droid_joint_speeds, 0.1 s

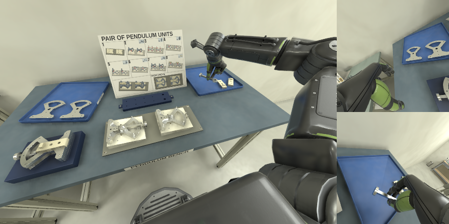R joints 121 54 -122 88 68 -84 97, 559 -431 78, 7 0 -100, 45 -89 3, 3, tips 15 37 125, 25 54 126, 6 57 125, -10 42 56, -22 41 51. L joints 109 86 -75 104 80 -91 30, 419 481 181, 1 -1 -100, -96 -26 0, 80, tips 15 1 124, 24 -95 125, 7 -94 125, -10 -40 66, -22 -39 60. Torso joints 290. Base. Camera 96 -25 408, 64 -22 -74, -33 -94 0

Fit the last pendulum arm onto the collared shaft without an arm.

[0.14, 0.56, 0.16, 0.66, -0.08, 0.60, -1.31, 1.00, 0.000, 0.000, 0.000, 0.000, 0.000, 0.000, 0.000, 0.000, 0.000, 0.000, 0.000, 0.000, 0.000, 0.000, 0.000, 0.00, 0.00, 0.00, 0.00, 0.00, 0.00, 0.00, 0.16, 0.000, 0.000, 0.000, 0.000, 0.000, 0.000, 0.000, 0.000, 0.000, 0.000, 0.000, 0.000, 0.000, 0.000, 0.000, 0.000, 0.000, 0.000, 0.00]
